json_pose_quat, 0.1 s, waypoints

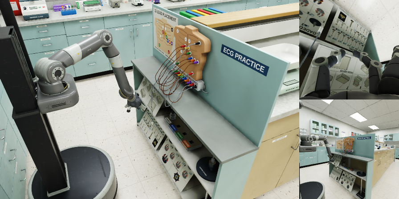R 613 204 518, 44 26 -86, -54 84 -2, 22, tips 0 -23 176, 30 125 157, 0 22 178, -30 125 157. Base. Camera 135 -1157 1580, 32 77 -56, 92 -39 -2
{"arm": {"position": [0.613, 0.204, 0.518], "rotation": [0.260, -0.273, 0.924, 0.065], "gripper": 0.022, "thumb": [0.000, -0.023, 0.176], "index": [0.030, 0.125, 0.157], "middle": [0.000, 0.022, 0.178], "ring": [-0.030, 0.125, 0.157]}, "base": [0.000, 0.000, 0.000]}

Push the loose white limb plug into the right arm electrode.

{"arm": {"position": [0.614, 0.196, 0.514], "rotation": [0.260, -0.272, 0.924, 0.065], "thumb": [0.000, -0.024, 0.176], "index": [0.030, 0.125, 0.156], "middle": [0.000, 0.022, 0.177], "ring": [-0.030, 0.124, 0.158]}}
